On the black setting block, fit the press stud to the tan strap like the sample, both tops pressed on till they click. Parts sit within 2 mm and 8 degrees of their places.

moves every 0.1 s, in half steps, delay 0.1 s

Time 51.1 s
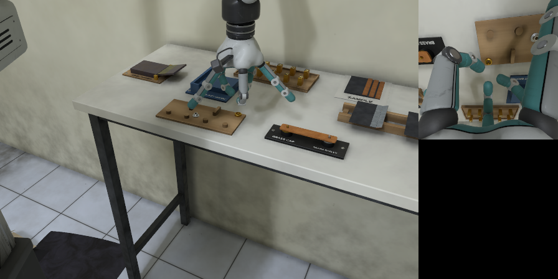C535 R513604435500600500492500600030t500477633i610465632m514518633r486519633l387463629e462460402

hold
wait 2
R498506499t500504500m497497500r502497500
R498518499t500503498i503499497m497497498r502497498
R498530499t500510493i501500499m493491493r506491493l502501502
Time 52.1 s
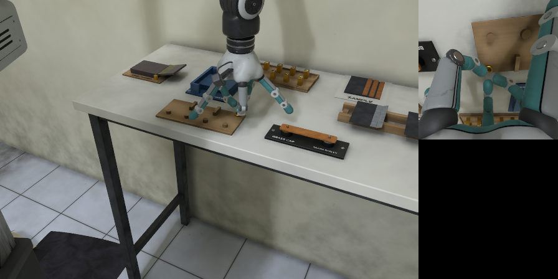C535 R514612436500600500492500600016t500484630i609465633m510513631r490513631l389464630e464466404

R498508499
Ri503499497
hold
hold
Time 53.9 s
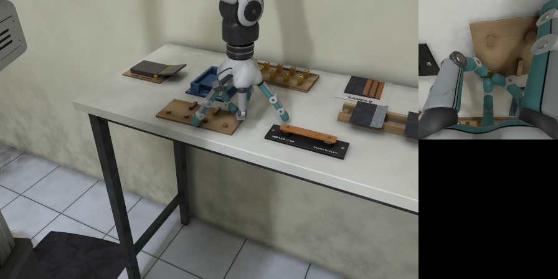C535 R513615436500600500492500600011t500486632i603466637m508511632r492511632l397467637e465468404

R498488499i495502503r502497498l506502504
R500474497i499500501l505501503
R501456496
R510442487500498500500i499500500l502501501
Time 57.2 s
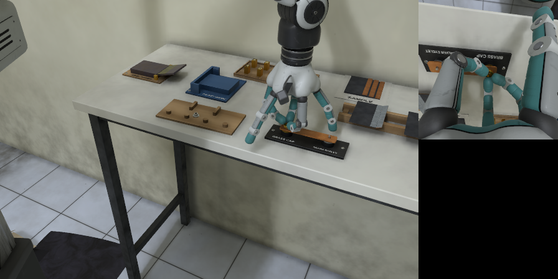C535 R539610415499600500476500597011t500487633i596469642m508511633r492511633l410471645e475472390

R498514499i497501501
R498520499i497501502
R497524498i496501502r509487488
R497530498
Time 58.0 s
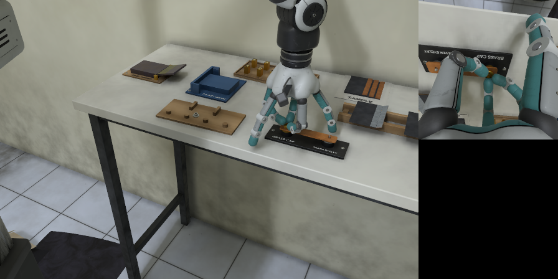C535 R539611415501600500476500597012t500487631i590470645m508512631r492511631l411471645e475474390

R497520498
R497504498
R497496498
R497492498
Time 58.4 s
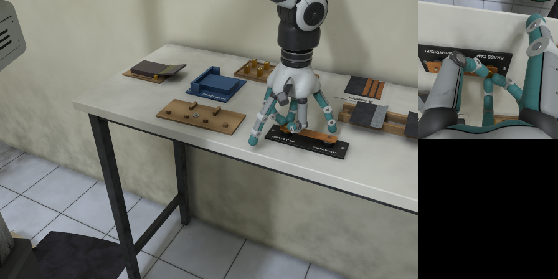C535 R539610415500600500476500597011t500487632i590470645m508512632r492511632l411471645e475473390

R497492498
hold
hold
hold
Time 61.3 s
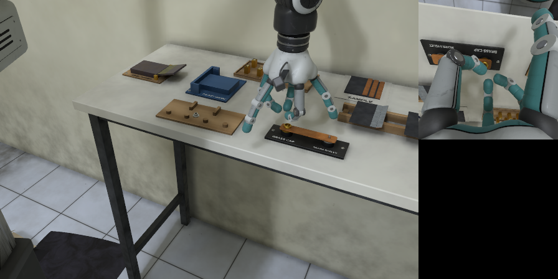C535 R536602416500600500476500597020t500482633i599468640m510515633r490514633l402468640e472466390

R417462532i510496492l489497491
R410474535499498502500i508497493l493498494
R409484536500496500500i506498495l495498496
R406492537
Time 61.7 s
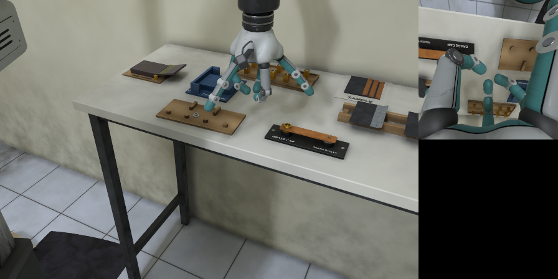C535 R518595423500600500474500597021t500481633i610464631m511515633r489515633l389464631e462454393

R406498537502498501500
R408504535500498503500
R413514534499496502500l499500499
R421522530
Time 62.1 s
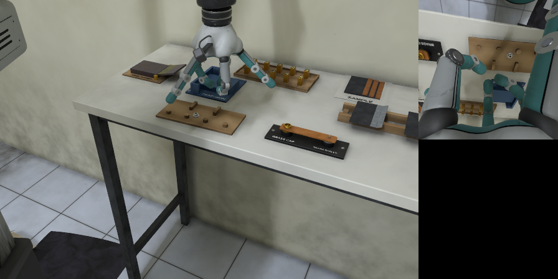C535 R497596432500600500472500596021t500481633i613463629m511515633r489515633l388464630e452448400

R441532521
R463536512
R482530504l498499498
R494518501
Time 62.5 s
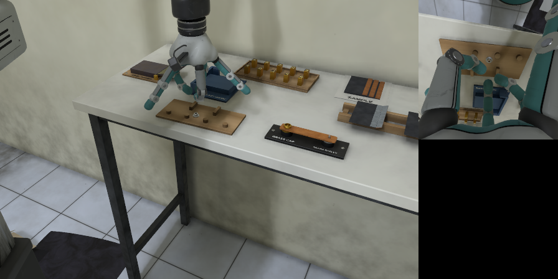C535 R488603436500600499472501596021t500481633i613463629m511515633r489515633l389464631e451450405

hold
Rl499500499
hold
hold
R498508499m499499499r501499499
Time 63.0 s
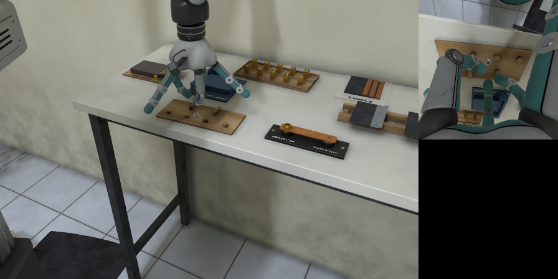C535 R488604436500600499472500596021t500481633i613463629m511515633r489515633l388464630e451451405

R500520500t500504497i499500501m497496497r503496497l500500499
R500530500t500501500i500500499m499498500r501499500l498499498
R500536497t500503499i499500500m498498499r501498499l499499498
R500534497t500507496i498501502m496495496r504495496l501500500
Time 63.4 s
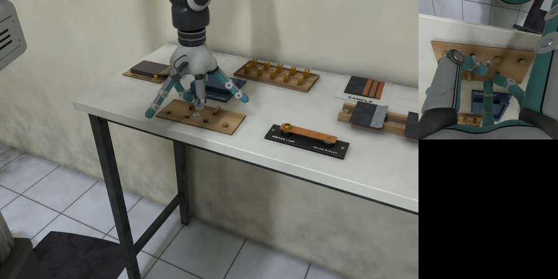C535 R488608436500600499472500596016t500484631i612463630m509513632r491513631l390464632e453454407

R498526499t500500501i502499498m500499500r500499500l498499498
R498516499t500499502i503499498m501501502r499501502l498500498
R497508498i504499496m502503503r498503503l497499498
Rl496499496
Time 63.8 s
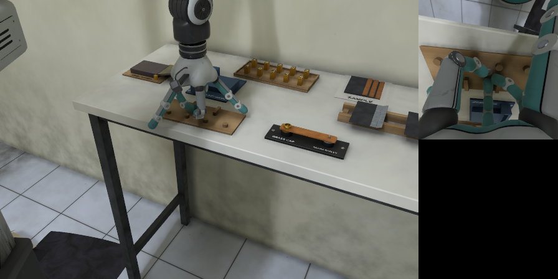C535 R488614436500600499472500596014t500485632i611464631m509512632r491512632l391464633e456459409

R500500497l496499496
hold
hold
hold
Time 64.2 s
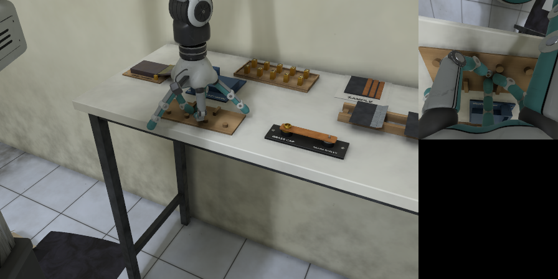C535 R488615436500600499472500596016t500484633i613463629m509513633r491513633l388464630e456459409

Rt500503500m498497500r502497500
Rt500505500m497496500r503496500
Rt500505500m497496500r503496500
Rt500505500m497496500r503496500
Rt500505500m497495500r503496500
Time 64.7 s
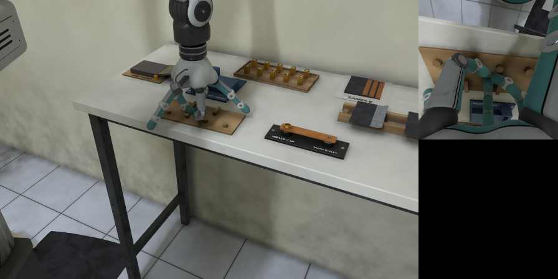C535 R488615436500600500472500596006t500489633i613463629m507509633r493509633l387464629e456459409

Rt500501499m499499499r501499499
Rt500502497i497501503m498498497r502498497l502501502
Rt500503496i494502505m498497495r502498496l506502505
Rt500504497i494502505m497496496r503497497
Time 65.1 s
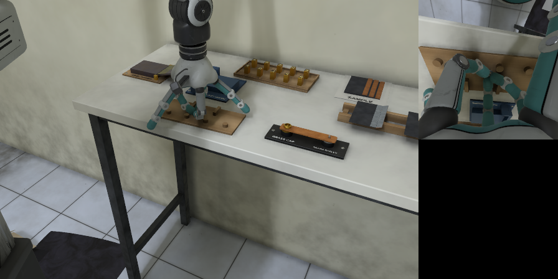C535 R488615436500600500472500596004t500490632i611464631m507509633r494508632l389464631e456459409

Ri494502505r502498498l506502505
Ri494502505m497497498l506502505
Ri494502505l506502505
Ri494502504l506502504
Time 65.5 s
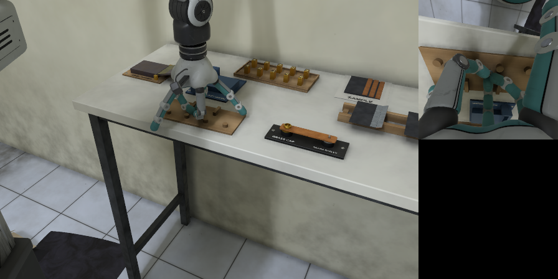C535 R488615436500600500472500596004t500490632i604466637m506509633r494508632l396467637e456459409

R498496499i494502504l506502504
R497488498i494502504l507502504
R500476497i494502503m498497498l507502504
R504462495
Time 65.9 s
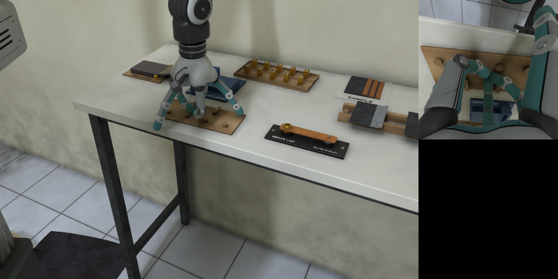C535 R488612436500600499472500596004t500491632i597469641m506508633r494508632l403469641e455457408

R517450491i497501502r502497498l503501502
R536444482
R559446472
R576454463
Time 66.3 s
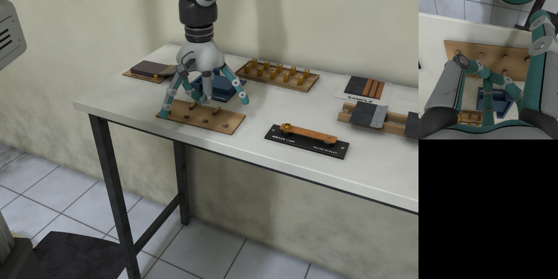C535 R494603434500600500471500596004t500491632i594469643m507508633r493508633l406470643e454452404

R587464459
R593472458l501500500
R594478456
R594484456i500500499
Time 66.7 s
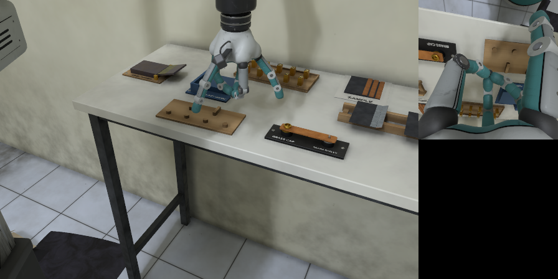C535 R513596425499600500472500596004t500491632i594470643m507508633r493508633l407470643e458452396

R594488456
R595490455
R595494455
R594498456
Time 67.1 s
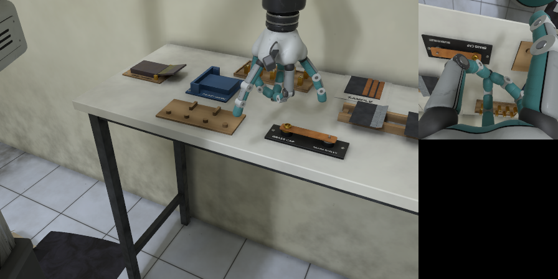C535 R534594416499600500472500596004t500491632i593470643m507508633r493508633l407470643e466457390

R588502457i500500501
R580504461
R567508468
R551512476i499500500
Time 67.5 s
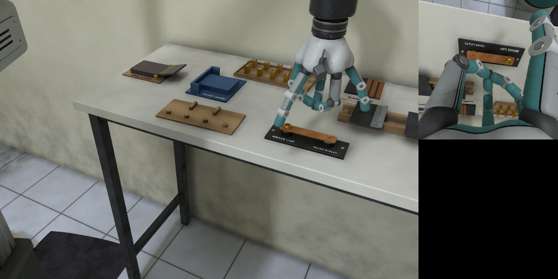C535 R552595407499600500472500596004t500491632i594470643m507508633r493508633l407470643e475468385

R532516484
R515516491
R505512496
hold
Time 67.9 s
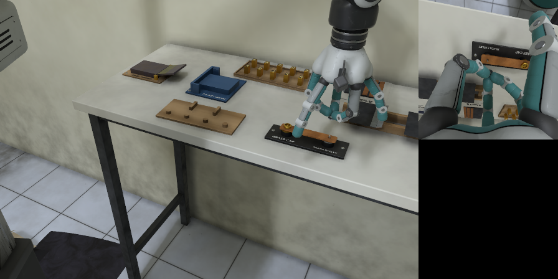C535 R559599404500600500472500596004t500491632i593470643m507508633r493508633l407470643e479476383

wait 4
R497498500
hold
R497496500
hold
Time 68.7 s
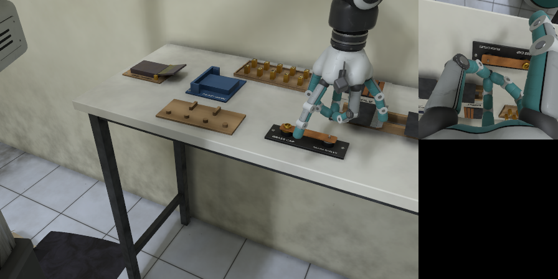C535 R559599405500600500472500596004t500491632i593470643m507508633r493508633l407470643e479476383

hold
R497508498t500505497i502500499m496496496r503496497l498499499
R497520498t500509492i503499499m493492492r506492493l497499499
R497530498t500514488i502500499m490488488r509488489l498500499
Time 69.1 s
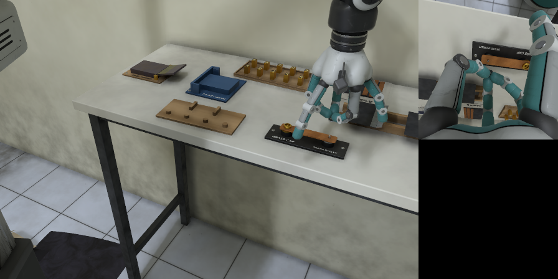C535 R559600405500600500472500596004t500491632i594470643m507508633r493508633l406469643e479477383

R497534498t500515486i498501501m490488487r510487487l502501501
R497532498i496501502l504501502
R498526499i496501502l504501502
R500516500i496501502l504501502
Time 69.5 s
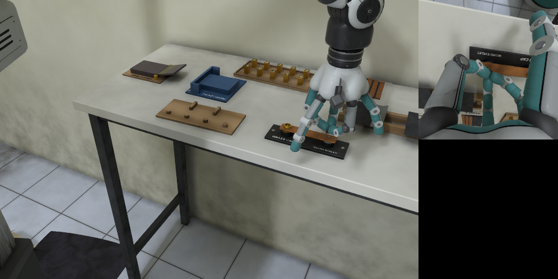C535 R558607404500600500472500596004t500491633i593470643m507508633r494508633l407470643e480481383

R497510500
hold
hold
hold
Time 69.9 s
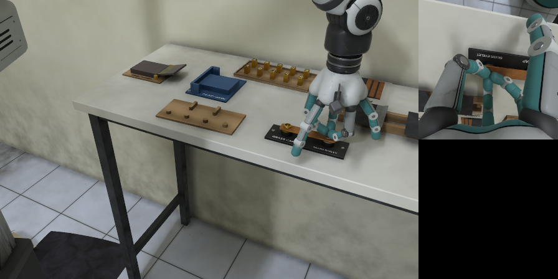C535 R558609404500600500472500596004t500491633i590471645m507508633r494508633l410471645e481483383

hold
R498504499
R498510499
R497512498
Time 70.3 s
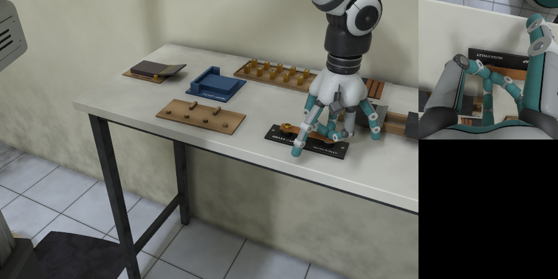C535 R559610405500600500472500596004t500491632i590471645m507508633r494508633l410471645e481484384

R497518498
R497522498
R496526499
R496532499
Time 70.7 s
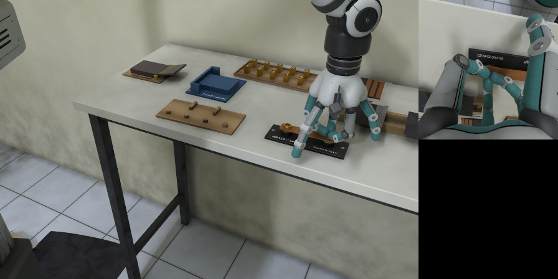C535 R559610404500600500472500596004t500491632i590471645m507508632r494508632l410471645e481485384

R496536499
hold
R494534498
R494520498
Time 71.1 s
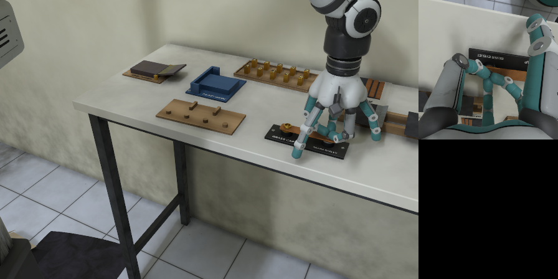C535 R559610405501600500472500596005t500490631i590471645m507508631r493508631l410471645e481486384

R494504498
R494496498
R494492498
R496490499
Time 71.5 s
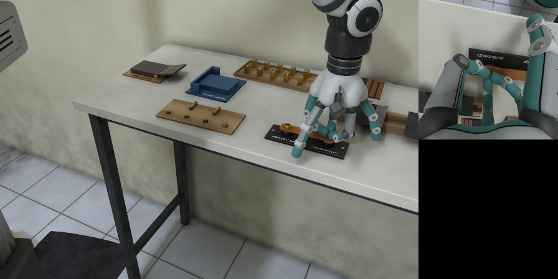C535 R559610404500600500472500596004t500491632i590471645m507508633r494508632l410471645e481484383

hold
hold
hold
hold
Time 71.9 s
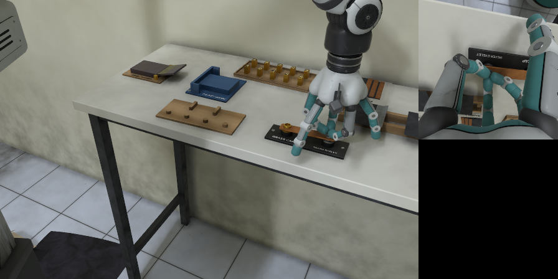C535 R558609405500600500472500596004t500491632i590471645m507508633r494508632l410471645e481483383

hold
hold
hold
R497502498t500514487m490488488r509488488
R497506498t500512490i499500501m491490490r508490491l501500501
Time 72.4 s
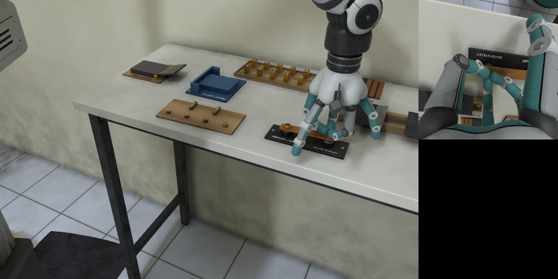C535 R558609405500600500472500596004t500491632i590471645m507508633r494508632l410471645e481483383

R498504499t500511491m492491491r507491492
Rt500510492m493492492r507492493
Rt500509493i499500500m494493493r506493493
hold
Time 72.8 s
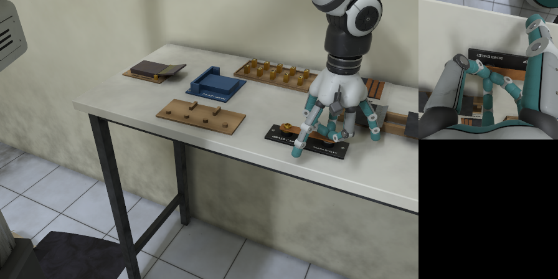C535 R559610404500600500472500596004t500491633i589471645m507508633r493508633l411471645e481484383

Rt500508494r506494494
Rm495494494
hold
Rt500506496m496495496r504496496
Rt500502499m499498499r501498499
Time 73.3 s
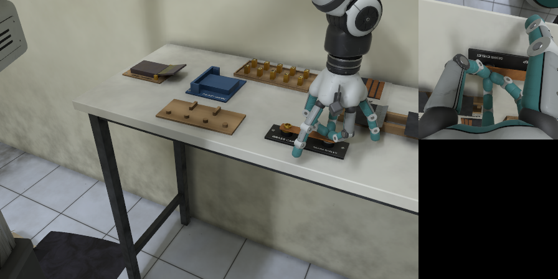C535 R558610404500600500472500596004t500491633i588471645m507508633r493508633l411471646e481484383

R498498499t500499500m500501500r500501500
hold
R498496499t500498500m501501500r499501500
R497490500t500496500i508498496m501503500r498503500l492498496
R497480500t500493500i515495491m503505500r497505500l487496492
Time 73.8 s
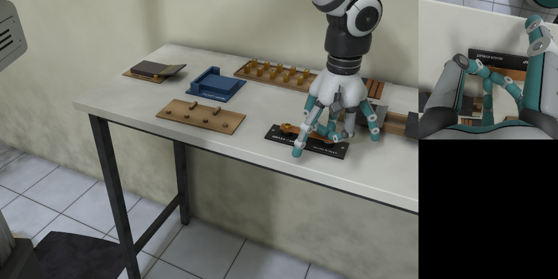C535 R558610404500600500472500596006t500490633i588471645m507509633r493509633l411471646e481484383

R498466499t500491500i516495490m504507500r496507500l487496492
R498452499i515495490l487496491
R498436499i511496492m502504500l489496491
R498426499i507498494l490497492
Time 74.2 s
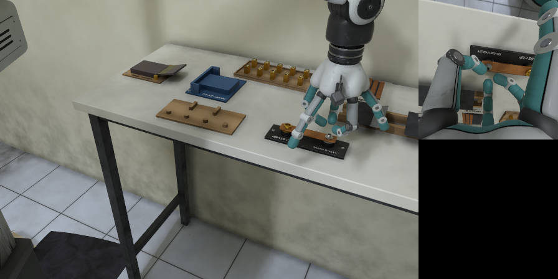C535 R558603404500600500472500596021t500481633i605466636m511514633r489515633l398467638e480479383

R498428499i503499497
R498438499i502500498
R498452499i504499496
R498466499i504499496
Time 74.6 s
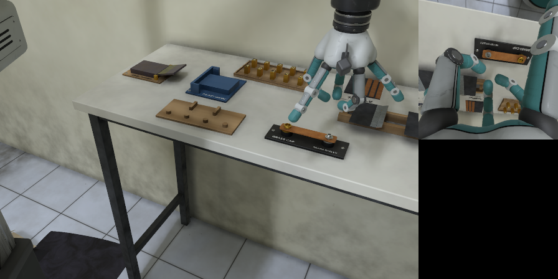C535 R558588404500600500472500596024t500480633i609464632m512516633r488516633l388464630e476469382

R497482500
hold
hold
R498498499
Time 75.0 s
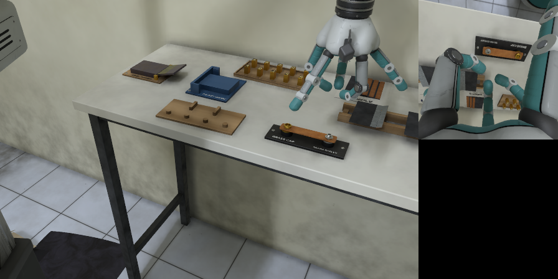C535 R558585404500600500472500596024t500480633i610464632m512516633r488516633l388464629e475468382

hold
hold
hold
hold
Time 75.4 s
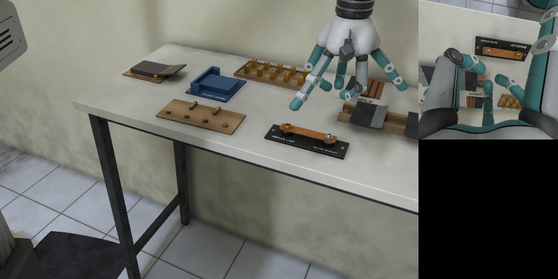C535 R558585404500600500472500596024t500480633i610464632m512516633r488516633l388464629e475468382

hold
hold
hold
hold
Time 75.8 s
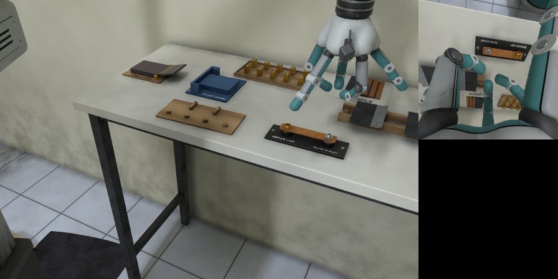C535 R558585404500600500472500596024t500480633i610464632m512516633r488516633l388464629e475468382

done
